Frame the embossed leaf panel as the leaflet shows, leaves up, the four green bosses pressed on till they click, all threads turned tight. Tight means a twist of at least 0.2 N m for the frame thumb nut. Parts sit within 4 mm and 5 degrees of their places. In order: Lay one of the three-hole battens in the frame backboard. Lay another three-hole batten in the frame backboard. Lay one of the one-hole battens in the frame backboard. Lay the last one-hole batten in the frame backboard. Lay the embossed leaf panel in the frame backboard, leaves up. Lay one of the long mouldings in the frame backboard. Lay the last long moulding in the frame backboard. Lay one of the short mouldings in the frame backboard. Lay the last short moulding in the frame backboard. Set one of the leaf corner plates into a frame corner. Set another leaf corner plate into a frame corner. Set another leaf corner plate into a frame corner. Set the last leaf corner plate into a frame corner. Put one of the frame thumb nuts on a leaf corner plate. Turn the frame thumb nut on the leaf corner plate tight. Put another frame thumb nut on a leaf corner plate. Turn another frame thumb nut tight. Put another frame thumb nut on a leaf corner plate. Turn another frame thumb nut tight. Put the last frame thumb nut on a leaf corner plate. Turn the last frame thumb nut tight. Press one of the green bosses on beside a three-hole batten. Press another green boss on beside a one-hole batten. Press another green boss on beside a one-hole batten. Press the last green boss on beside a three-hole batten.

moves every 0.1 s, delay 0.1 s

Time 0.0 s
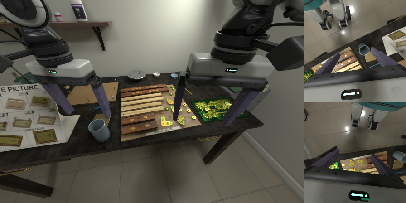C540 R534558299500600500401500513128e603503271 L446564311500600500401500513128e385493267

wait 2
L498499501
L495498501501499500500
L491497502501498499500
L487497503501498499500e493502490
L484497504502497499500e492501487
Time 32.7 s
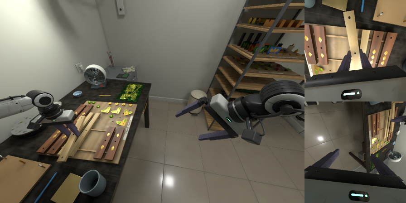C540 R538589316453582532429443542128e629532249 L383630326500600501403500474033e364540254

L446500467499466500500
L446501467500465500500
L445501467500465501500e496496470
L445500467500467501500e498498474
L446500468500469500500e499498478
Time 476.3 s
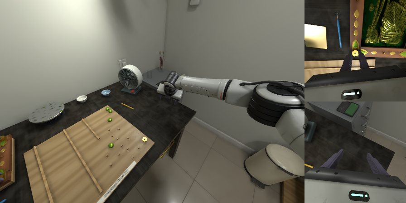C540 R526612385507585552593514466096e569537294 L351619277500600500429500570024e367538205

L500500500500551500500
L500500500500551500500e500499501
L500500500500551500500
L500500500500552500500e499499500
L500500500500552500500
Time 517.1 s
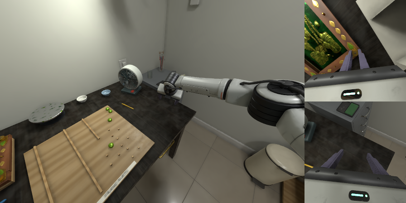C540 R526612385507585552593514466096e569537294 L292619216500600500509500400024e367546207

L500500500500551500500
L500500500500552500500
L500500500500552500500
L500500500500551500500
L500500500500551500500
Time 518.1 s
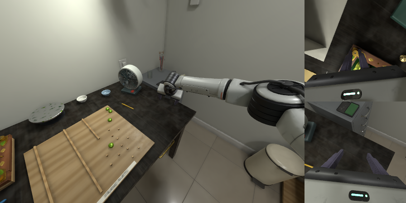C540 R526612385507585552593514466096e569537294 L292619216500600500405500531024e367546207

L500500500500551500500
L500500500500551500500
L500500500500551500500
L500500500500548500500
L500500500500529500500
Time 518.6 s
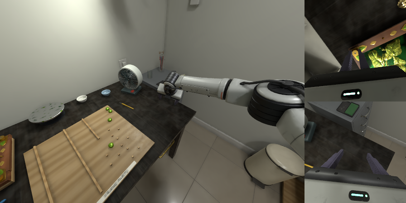C540 R526612385507585552593514466096e569537294 L292619216500600500471500596024e367545207

L500500500500510500500
hold
hold
L500500500500500500510
L500500500500500500509
hold
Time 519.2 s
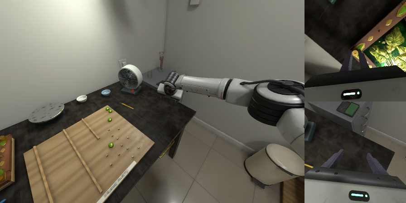C540 R526612385507585552593514466096e569537294 L292619216500600500480500598025e367545207

hold
L500500500500496500500
L500500500500478500500
L500500500500459500500
L500500500500451500500
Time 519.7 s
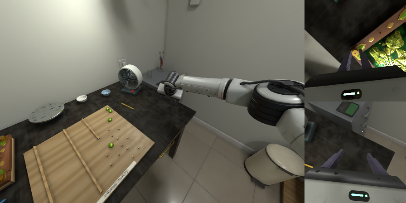C540 R526612385507585552593514466096e569537294 L292619216500600500466500594033e367545207

L500500500500449500500
L500500500500449500500
L500500500500449500500
L500500500500449500500
L500500500500449500500e501497499
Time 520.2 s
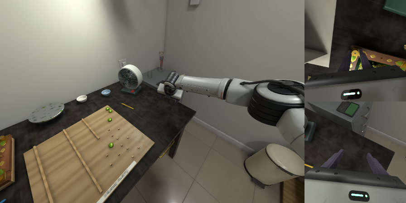C540 R526612385507585552593514466096e569537294 L292619216500600500401500515033e367546207

L500500500500449500500
L500500499500449500500
L500500500500449500500
L501500500500449500500
L501500501500450500500
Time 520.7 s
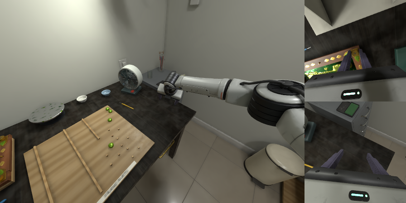C540 R526612385507585552593514466096e569537294 L292619216500600500433500426033e367546207

L500500500500450500500
L500500500500449500500
L500500500501449500500
L500500500501449500500
L500500499500449500500e498498501
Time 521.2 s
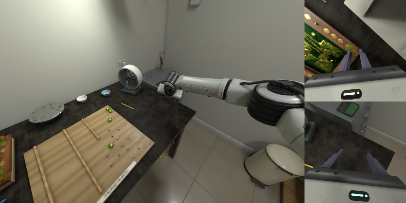C540 R526612385507585552593514466096e569537294 L292619216500600500523500403033e367547207

L500500500500449500500
L500500500500449500500
L500500500500449500500
L500500500500450500500
L500500501500450500500
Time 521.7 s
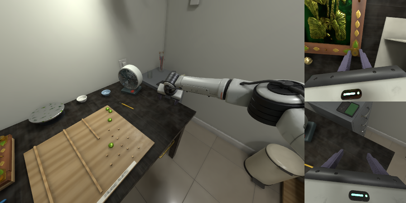C540 R526612385507585552593514466096e569537294 L292619216500600500594500466033e367547207

L500500501500449500500
L500500500500449500500
L500500499500449500500e501498499
L500500500500449500500
L500500500500453500468
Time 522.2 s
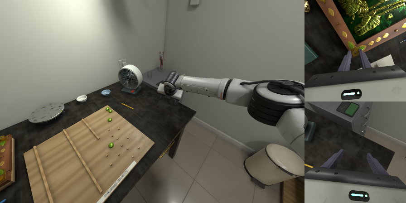C540 R526612385507585552593514466096e569537294 L292619216500600500581500559033e367547208

L500500501500471501500
hold
L500500499500499500500
hold
hold
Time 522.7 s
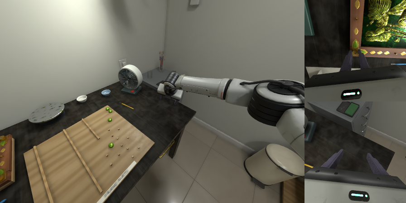C540 R526612385507585552593514466096e569537294 L292619216500600500555500584024e367547207

L500500500500504500500
L500500500500522500500
L500500500500541500500
L500500500500549500500
L500500500500551500500
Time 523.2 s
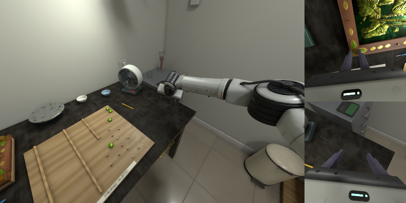C540 R526612385507585552593514466096e569537294 L292619216500600500585500553024e367547207

L500500500500551500500
L500500500500551500500
L500500500500551500500
L500500500500551500500
L500500500500552500500
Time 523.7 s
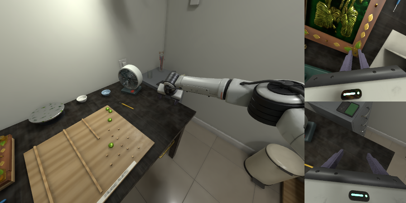C540 R526612385507585552593514466096e569537294 L292619216500600500591500459024e367547207

L500500500500552500500e499496501
L500500500499551500500
L500500500499551500500
L500500500500551500500
L500500500500551500500
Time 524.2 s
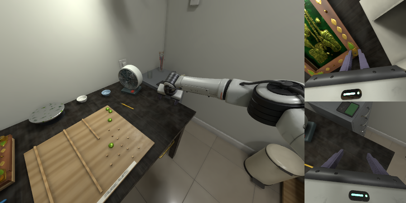C540 R526612385507585552593514466096e569537294 L292620216500600500525500403024e367547207

L500500500500551500500
L500500500500551500500
L500500500500551500500
L500500500500551500500
L500500500500551500500
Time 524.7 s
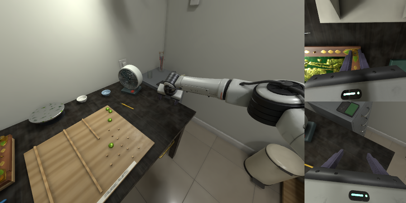C540 R526612385507585552593514466096e569537294 L292620216500600500426500432024e367547207

L500500500500551500500
L500500500500551500500
L500500500500551500500
L500500500500551500500e501496498
L500500500500551500500
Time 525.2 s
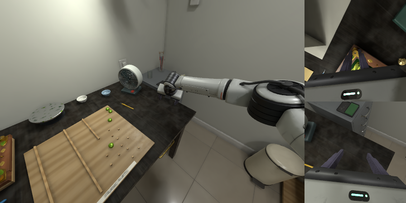C540 R526612385507585552593514466096e569537294 L292620216500600500403500524024e366546207

L500500499500551500500
L500500500500552500500
L500500500500552500500
L500500500500547500500
L500500500500529500500
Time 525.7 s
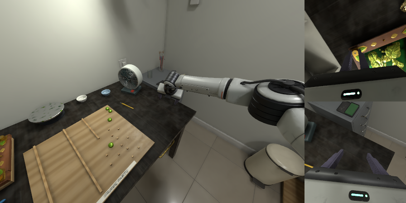C540 R526611385507585552593514466096e569536294 L292619216500600500458500591024e366545207

L500500500500510500500
hold
hold
L500500500500500500510
L500500500500500500509
hold
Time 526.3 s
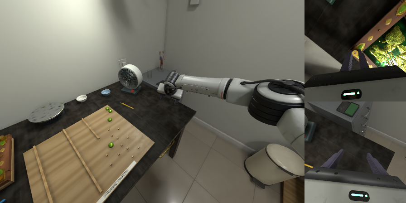C540 R526611385507585552593514466096e569536294 L292619216500600500482500598025e367545207

hold
L500500500500488500500
L500500500500467500500
L500500500500454500500
L500500500500450500500
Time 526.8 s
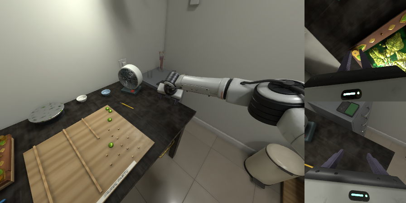C540 R526611385507585552593514466096e569536294 L292619216500600500451500587033e367545207

L500500500500449500500e501497500
L500500500500449500500
L500500499500449500500
L500500500500449500500
L500500500500449500500
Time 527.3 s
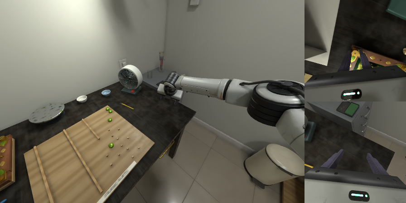C540 R526612385507585552593514466096e569537294 L292620216500600500400500508033e367546207

L500500500500449500500
L500500500500449500500
L500500500500449500500
L501500500500450500500
L501500500500450500500
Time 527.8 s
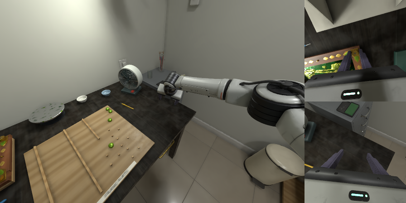C540 R526612385507585552593514466096e569537294 L292620216500600500438500421033e367547207

L500500500500449500500e499496500
L500500500500449500500
L500500500500449500500
L500500501501449500500
L500500500501449500500
